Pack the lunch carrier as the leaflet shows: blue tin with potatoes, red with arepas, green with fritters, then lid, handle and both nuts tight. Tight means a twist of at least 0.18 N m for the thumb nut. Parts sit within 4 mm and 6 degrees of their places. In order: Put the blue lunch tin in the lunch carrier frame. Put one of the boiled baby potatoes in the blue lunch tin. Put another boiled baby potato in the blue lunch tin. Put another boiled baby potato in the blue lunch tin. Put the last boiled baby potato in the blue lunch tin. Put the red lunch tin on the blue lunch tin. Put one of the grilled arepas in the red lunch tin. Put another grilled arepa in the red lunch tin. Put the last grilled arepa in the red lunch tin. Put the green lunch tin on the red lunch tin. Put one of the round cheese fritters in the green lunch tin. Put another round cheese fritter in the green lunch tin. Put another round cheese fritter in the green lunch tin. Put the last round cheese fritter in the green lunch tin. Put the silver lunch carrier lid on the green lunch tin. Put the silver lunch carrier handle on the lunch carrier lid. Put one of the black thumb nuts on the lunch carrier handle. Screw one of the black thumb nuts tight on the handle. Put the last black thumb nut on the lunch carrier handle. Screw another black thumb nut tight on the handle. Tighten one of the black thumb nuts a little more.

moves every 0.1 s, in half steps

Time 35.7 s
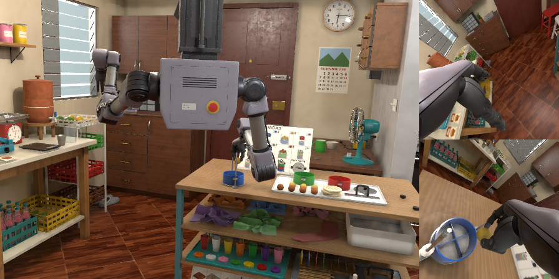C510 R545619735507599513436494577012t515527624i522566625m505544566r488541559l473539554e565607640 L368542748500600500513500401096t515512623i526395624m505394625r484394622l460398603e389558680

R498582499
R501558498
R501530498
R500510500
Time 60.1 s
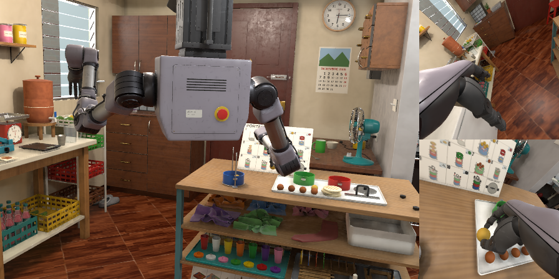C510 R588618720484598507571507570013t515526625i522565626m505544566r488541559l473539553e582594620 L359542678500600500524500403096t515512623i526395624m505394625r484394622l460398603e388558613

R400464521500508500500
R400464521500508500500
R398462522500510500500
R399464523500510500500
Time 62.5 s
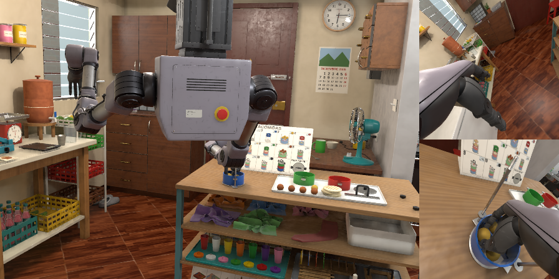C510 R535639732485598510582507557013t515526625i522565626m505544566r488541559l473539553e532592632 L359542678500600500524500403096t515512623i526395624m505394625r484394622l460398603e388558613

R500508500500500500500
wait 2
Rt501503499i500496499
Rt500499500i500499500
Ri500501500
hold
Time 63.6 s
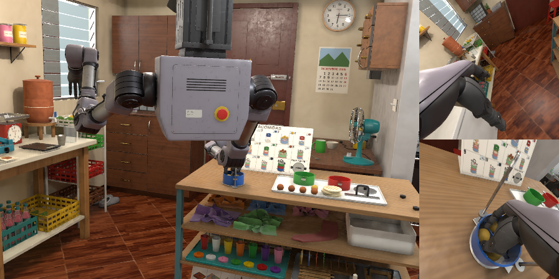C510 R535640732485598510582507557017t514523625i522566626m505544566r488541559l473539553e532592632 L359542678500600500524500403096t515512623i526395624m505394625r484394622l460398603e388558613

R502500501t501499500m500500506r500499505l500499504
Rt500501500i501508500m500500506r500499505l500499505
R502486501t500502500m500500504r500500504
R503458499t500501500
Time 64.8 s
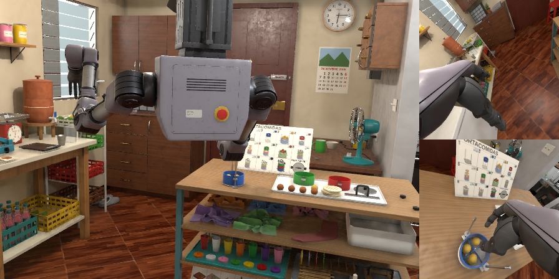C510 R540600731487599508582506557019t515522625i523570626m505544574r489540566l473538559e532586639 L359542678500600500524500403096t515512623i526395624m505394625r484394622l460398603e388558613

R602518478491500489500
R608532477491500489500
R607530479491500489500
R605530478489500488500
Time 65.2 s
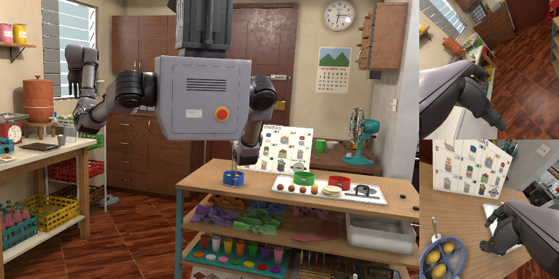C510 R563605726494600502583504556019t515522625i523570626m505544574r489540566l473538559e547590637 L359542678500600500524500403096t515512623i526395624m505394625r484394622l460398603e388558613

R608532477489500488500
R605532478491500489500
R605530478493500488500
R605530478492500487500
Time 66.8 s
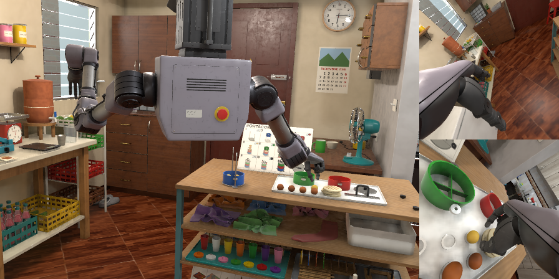C510 R641633708522595478583494556019t515522625i523570626m505544574r489540566l473538559e592586624 L359542678500600500524500403096t515512623i526395624m505394625r484394622l460398603e388558613

R500504500
hold
hold
R499520502t500499500i500501500
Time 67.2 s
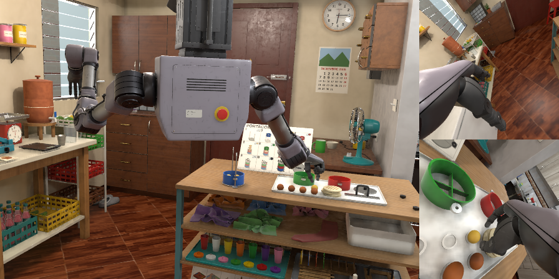C510 R641633708523595478582493556019t515522625i523570626m505544574r489540566l473538559e592586624 L359542678500600500524500403096t515512623i526395624m505394625r484394622l460398603e388558613

R499538502
R498544499
R501536498
R500520500
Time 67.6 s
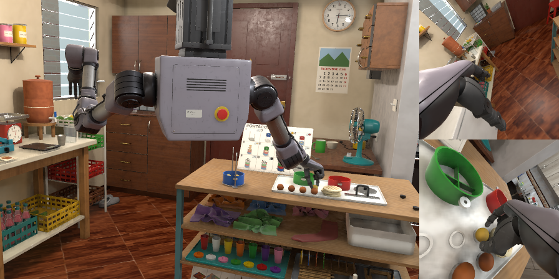C510 R641642708523595478582493556021t515522625i523571626m505544574r489540566l473538559e589587625 L359542678500600500524500403096t515512623i526395624m505394625r484394622l460398603e388558613

hold
R500500500
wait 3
Rt500505500i500496500
Rt500506500i499495500
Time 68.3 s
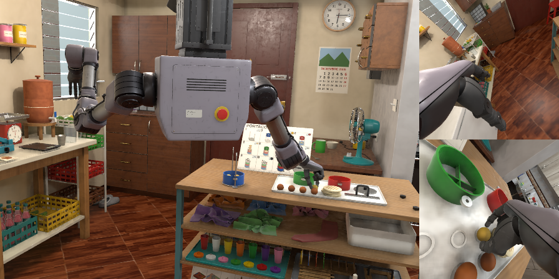C510 R641642708523595478582493556019t515523625i523570626m505544574r489540566l473538559e588587625 L359542678500600500524500403096t515512623i526395624m505394625r484394622l460398603e388558613

Rt500506500i499495500
Rt500506500i499495500
Rt501504499i500496499m500500499
Rt501506498i500494498m500500497r500500497l500500498
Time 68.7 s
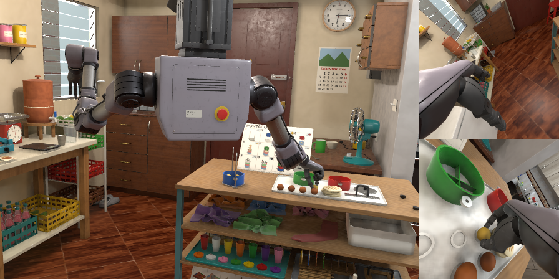C510 R641642708523595478582493556013t515527625i522567626m505544574r489540566l473538559e588587625 L359542678500600500524500403096t515512623i526395624m505394625r484394622l460398603e388558613

R497486501
R494462501t501508498i499492498m500500497r500500497l500500497
R478444504m500500497r500500497
R446442509
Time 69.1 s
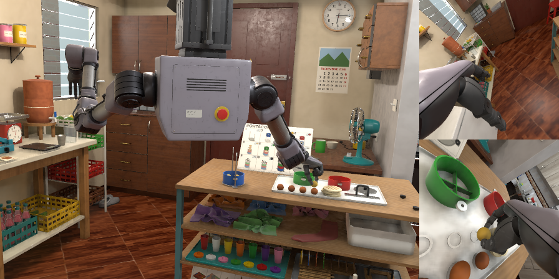C510 R639635708523595479582493556013t514527624i522566626m505544570r489540562l473538556e590587624 L359542678500600500524500403096t515512623i526395624m505394625r484394622l460398603e388558613

R416450513500500500500m500500497r500501498l500501498
R399456516
R398462515
R397464516m500500499r500501499l500501499
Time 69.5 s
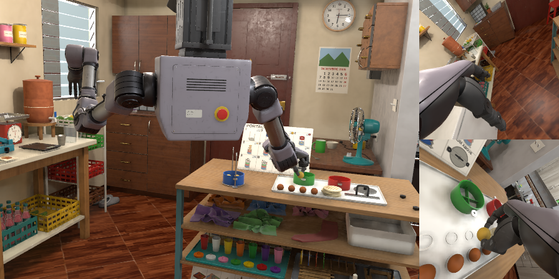C510 R620625711523595479582492556013t514527624i522566626m505544567r488541560l473539554e582590626 L359542678500600500524500403096t515512623i526395624m505394625r484394622l460398603e388558613

R397464516
R397462516
R397462516
R397464516
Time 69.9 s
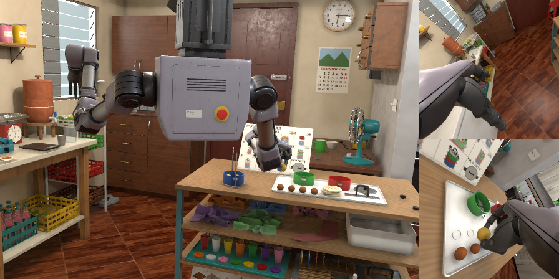C510 R598618714523595479582492556013t514527624i522566626m505544567r488542559l472539554e566592631 L359542678500600500524500403096t515512623i526395624m505394625r484394622l460398603e388558613

R399466516
R397464516
R398464515
R397462516
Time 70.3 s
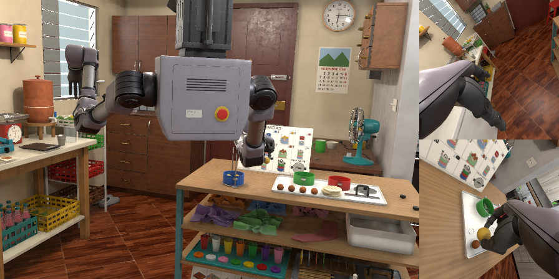C510 R577610718523595479582493556013t514527624i522566626m505544567r488542559l472539554e549590637 L359542678500600500524500403096t515512623i526395624m505394625r484394622l460398603e388558613

R398464515
R399464516
R401474514
R402490515
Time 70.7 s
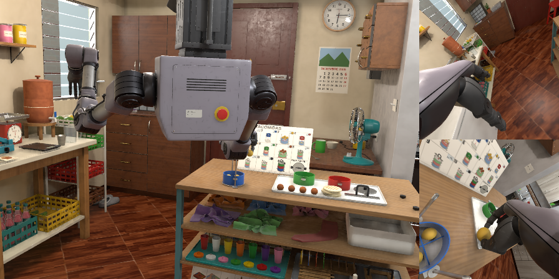C510 R556603721523595479582493556013t514527624i522566626m505544567r488542559l472539554e533584641 L359542678500600500524500403096t515512623i526395624m505394625r484394622l460398603e388558613

R424526511
R462568506
R490598500
R500606500
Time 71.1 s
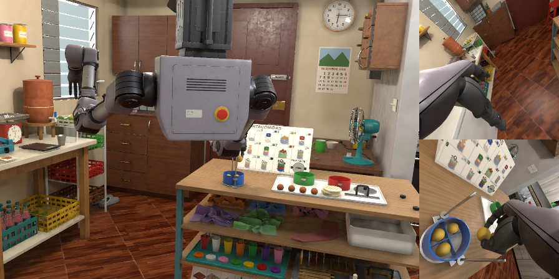C510 R545614723523595478582493556013t514527624i522566626m505544567r488542559l472539554e527583640 L359542678500600500524500403096t515512623i526395624m505394625r484394622l460398603e388558613

R500588500
R501564498
R500538500
hold
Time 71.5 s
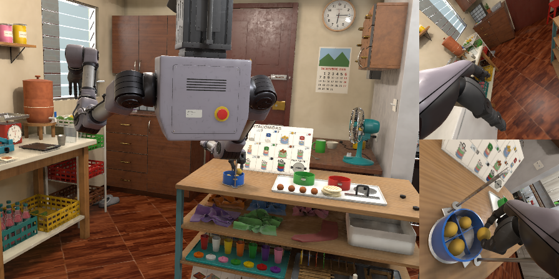C510 R545629723523595478582493556013t514527624i522566626m505544567r488542559l472539554e528585639 L359542678500600500524500403096t515512623i526395624m505394625r484394622l460398603e388558613

hold
R500500500
hold
R500512500
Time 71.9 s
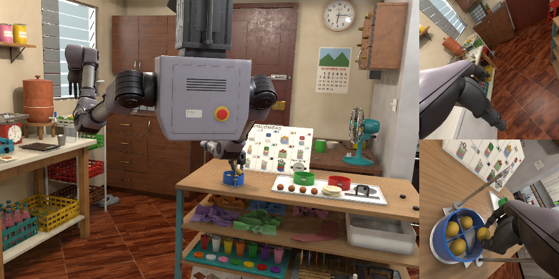C510 R545629723523595479582493556013t514527624i522566626m505544567r488542559l472539554e528585639 L359542678500600500524500403096t515512623i526395624m505394625r484394622l460398603e388558613

R500534500
R500548500t502508499
R500544500
R499530502
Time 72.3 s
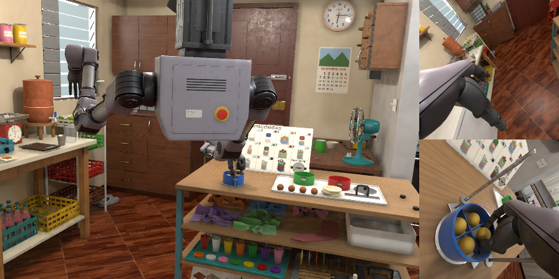C510 R545638723523595478582493556013t515527625i522566626m505544567r488542559l472539554e528584639 L359542678500600500524500403096t515512623i526395624m505394625r484394622l460398603e388558613

hold
hold
R500502500
hold
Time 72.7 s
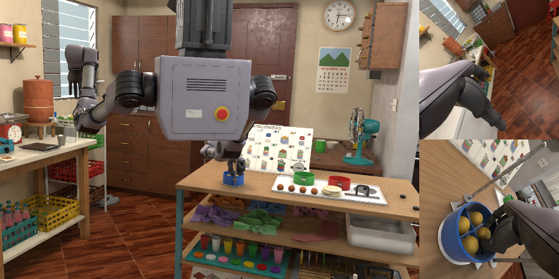C510 R545639723523595479582493556012t514527625i522566626m505544567r488542559l472539554e528584639 L359542678500600500524500403096t515512623i526395624m505394625r484394622l460398603e388558613

hold
Rt501504499i499496499
Rt501500500i500499500
Rt500499500i500501500
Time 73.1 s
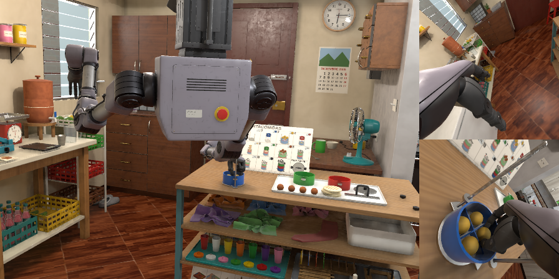C510 R545639723523595479582493556013t514527625i522568626m505544567r488542559l472539554e528584639 L359542678500600500524500403096t515512623i526395624m505394625r484394622l460398603e388558613

hold
Rt500498500i500501500
hold
R500500500t500494500i500504500
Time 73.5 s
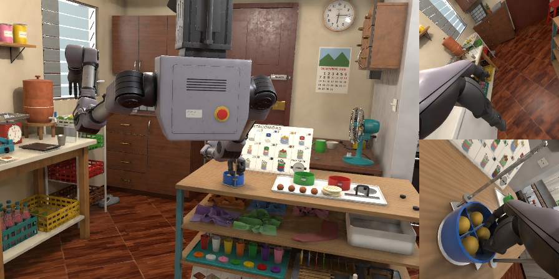C510 R545639723523595479582493556014t514527624i522568626m505544567r488542559l472539554e528584639 L359542678500600500524500403096t515512623i526395624m505394625r484394622l460398603e388558613

Rt500493500
Rt501493500i501505499
Rt501493501
R498488499t501493501i500504500
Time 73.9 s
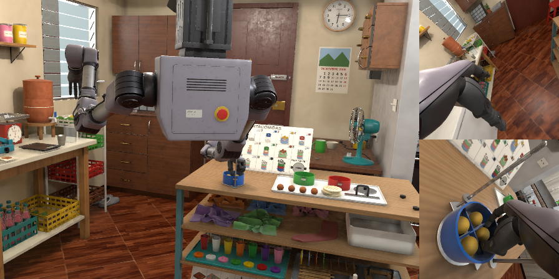C510 R546639723523595479582493556017t514525624i523571625m505544567r488542559l472539554e528584639 L359542678500600500524500403096t515512623i526395624m505394625r484394622l460398603e388558613

R498464499t501495501i500503501m500500508r500498507l501498506
R500436500t501502500i500500501
R501414503t501510498i500494499m500500504r500499504l500499503
R499402502t501514497i499489497m500500497r500500498l500500498
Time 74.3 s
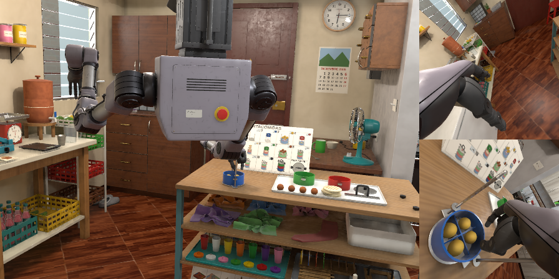C510 R545625723523595479582493556015t515526624i522569625m505544573r489540565l473538559e528585639 L359542678500600500524500403096t515512623i526395624m505394625r484394622l460398603e388558613

R500396500t500499500i500499500m500500501r500500501l500500501
R500398500t499494501m500500502
R500404500r500500502l500500502
R500420500
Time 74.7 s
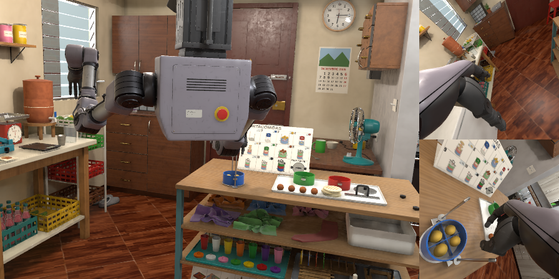C510 R545604723523595479582493556018t515523624i523570625m505543574r489540566l473537560e526582641 L359542678500600500524500403096t515512623i526395624m505394625r484394622l460398603e388558613

R500438500
R500466500
R500486500
hold
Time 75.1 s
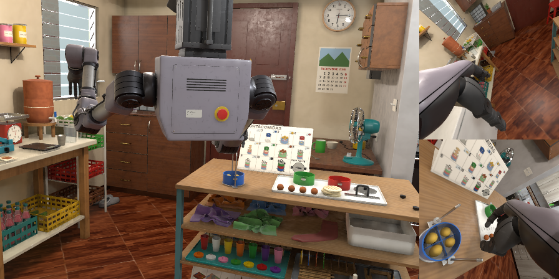C510 R545597723523595479582493556018t515523624i523570625m505543574r489540566l473537560e526579643 L359542678500600500524500403096t515512623i526395624m505394625r484394622l460398603e388558613

hold
Ri500501500
Rt500496501i501506501m500500504
Rt500485502i501514502m500502521
Rt500475501i502526501m500523542
Rt501472498i502526499m500555544
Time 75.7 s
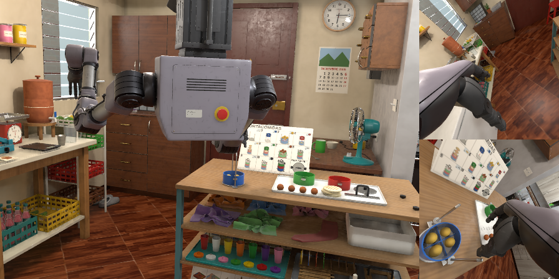C510 R545597723523595479582493556055t515503626i525592628m505555610r489540566l473537560e526579643 L359542678500600500524500403096t515512623i526395624m505394625r484394622l460398603e388558613

Rt501479497m500553527
Ri501509497m500535507
Rm500516500
Rm500508499
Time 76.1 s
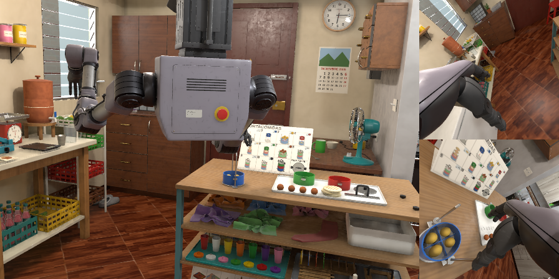C510 R545597723523595479582493556096t515488623i526605624m505604626r489540566l473537560e526579643 L359542678500600500524500403096t515512623i526395624m505394625r484394622l460398603e388558613

hold
B500498500
B499491501
B498478502
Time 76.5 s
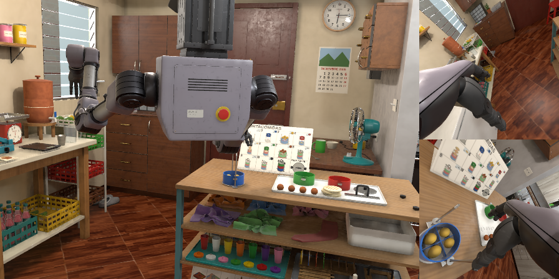C510 R547598723523595479582493556096t515488623i526605624m505606625r489540566l473537560e527579644 L361542678500600500524500403096t515512623i526395624m505394625r484394622l460398603e389558613

B496463503
R504498501 B495451504
B495443506
B494438506
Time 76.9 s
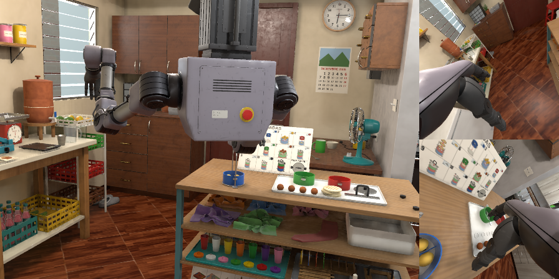C510 R566598727523595479582493557096t515488623i526605624m505606625r489540566l473537560e544579647 L380542679500600500526500403096t515512623i526395624m505394625r484394622l460398603e407558615

B494436506
B494440506
B495446506
B496455504
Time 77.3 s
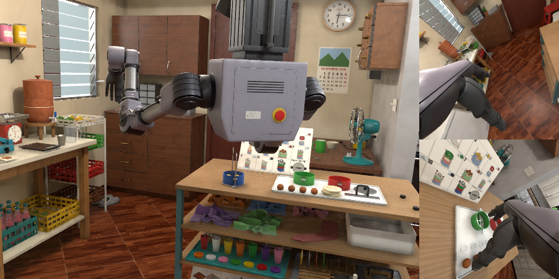C510 R588597732524595479581493559096t515488623i526605624m505606625r489540566l473537560e568579651 L403542681500600500527500404096t515512623i526395624m505394625r484394622l460398603e431558617

B497467503
B498479502
hold
hold
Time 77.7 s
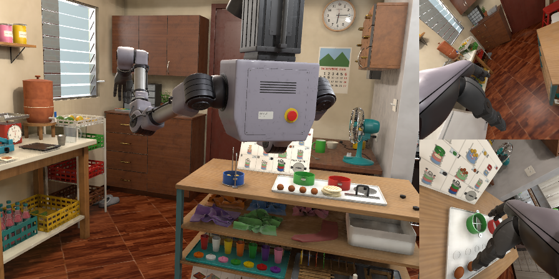C510 R594597733524595479580493559096t515488623i526605624m505606625r489540566l473537560e578579653 L410542682500600500528500404096t515512623i526395624m505394625r484394622l460398603e441558618

hold
hold
hold
hold
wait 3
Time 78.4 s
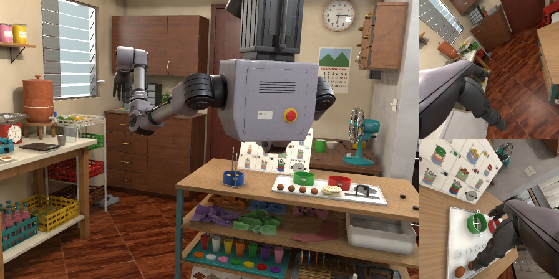C510 R594597733524595479580493559096t515488623i526605624m505606625r489540566l473537560e577579653 L410542682500600500528500404096t515512623i526395624m505394625r484394622l460398603e440558618

R517504497501490503500t500506501i499495501m500498500
R538510494499480504500t500509501i499490501m500495500
R557518491498470506500t499509501i499491501m500492500
R566522492500466507500t499507500i499493500m500490500
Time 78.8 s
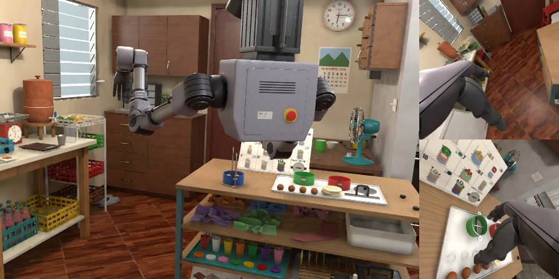C510 R602600732523596483570496571085t515497624i525596625m505600625r489540566l473537560e583585650 L410542682500600500528500404096t515512623i526395624m505394625r484394622l460398603e440558618

R572522491500462507500i500497500m500495500
R573522489499460509500t500501500m500499500
R572520491499460509500t500501500m500498500
R572522491499462509500
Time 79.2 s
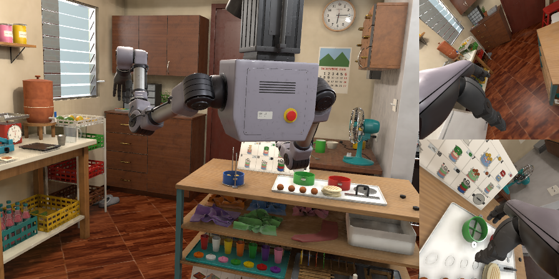C510 R617605730521597488547500588079t515500624i525593625m505595625r489540566l473537560e600593643 L410542682500600500528500404096t515512623i526395624m505394625r484394622l460398603e440558618

R570522490500462507500
R573522489500462507500m500499500
R573522489499462509500
R574520490500462510500
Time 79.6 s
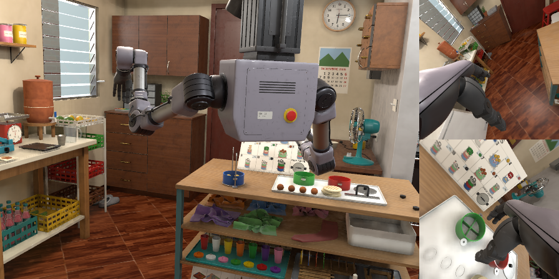C510 R632609728519598493521503598078t515500624i525593625m505594625r489540566l473537560e625595636 L410542682500600500528500404096t515512623i526395624m505394625r484394622l460398603e440558618

R572520491500462510500
R572522491499462509500
R572522491499462509500
R574524490499462512500
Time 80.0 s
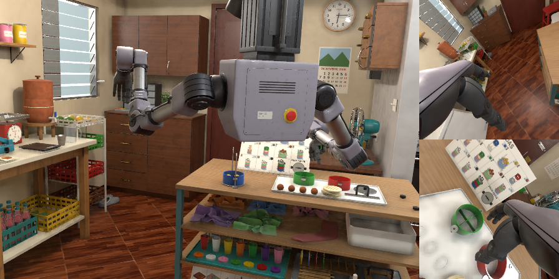C510 R647614726515599497492504600078t515500624i525593625m505594625r489540566l473537560e653585626 L410542682500600500528500404096t515512623i526395624m505394625r484394622l460398603e440558618

R574522490499462512500
R573522492499462512500
R573522492500464510500
R576522492499464509500
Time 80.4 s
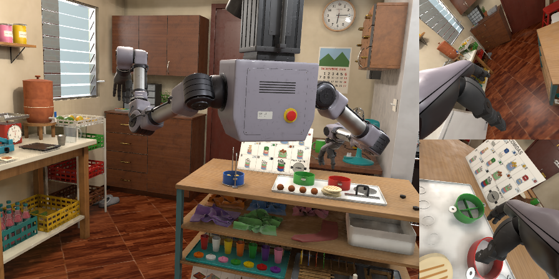C510 R661619724508600499465504594078t515500624i525593625m505594625r489540566l473537560e671569621 L410542682500600500528500404096t515512623i526395624m505394625r484394622l460398603e440558618

R578522493499464509500
R578522493499462509500
R572522494500464510500
R563524493500466507500
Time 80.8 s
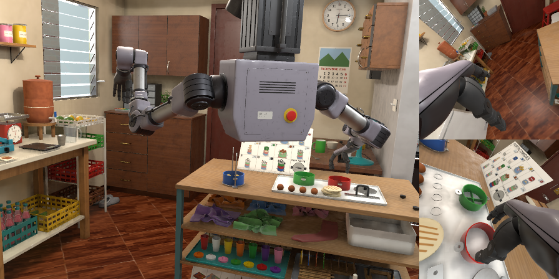C510 R677624723502600500441501581078t515500624i525593625m505594625r489540566l473537560e673562626 L410542682500600500528500404096t515512623i526395624m505394625r484394622l460398603e440558618

R542534495501476506500
R517538497501488503500
R504528498
hold
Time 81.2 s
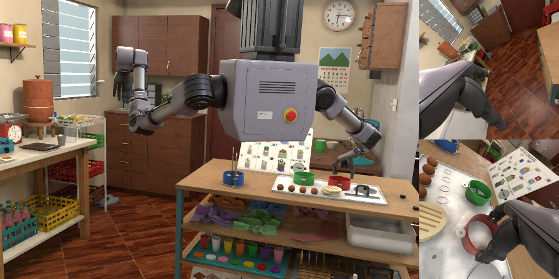C510 R681630722499600501435499576078t515500624i525593625m505594625r489540566l473537560e667565633 L410542682500600500528500404096t515512623i526395624m505394625r484394622l460398603e440558618

hold
hold
Rt500496500m500509500
Rm500514498
Rm500514498
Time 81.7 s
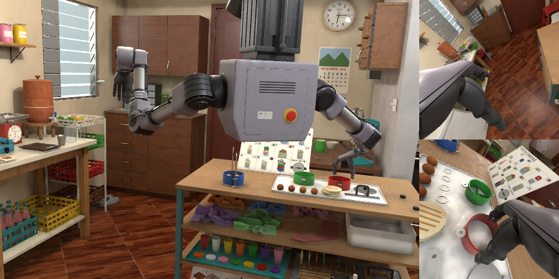C510 R681630722500600500435500576085t515497624i525593625m505602625r489540566l473537560e667565633 L410542682500600500528500404096t515512623i526395624m505394625r484394622l460398603e440558618

Rm500514497
Rm500514496
Rm500514495
Rm500510496
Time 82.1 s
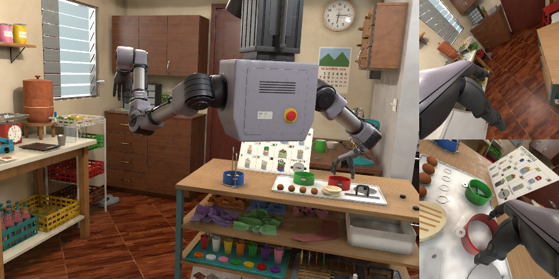C510 R681630722500600500435500576095t515496624i525593625m505620620r489540566l473537560e667565633 L410542682500600500528500404096t515512623i526395624m505394625r484394622l460398603e440558618

Rm500507498
Rm500504499
Rm500504499
Rm500504499
hold
R500504500m500503499
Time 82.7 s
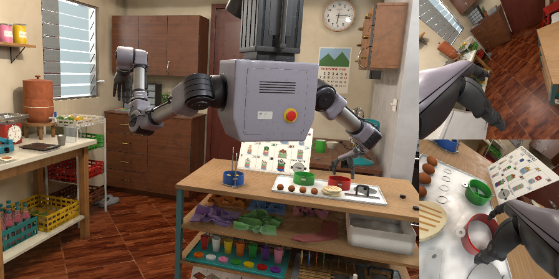C510 R681630722500600500435500576096t515497624i525593625m505631617r489540566l473537560e667565633 L410542682500600500528500404096t515512623i526395624m505394625r484394622l460398603e440558618

R502524501500498500500m500503499
R499544502m500503499
R496548502m500503499
R499540502m500503499
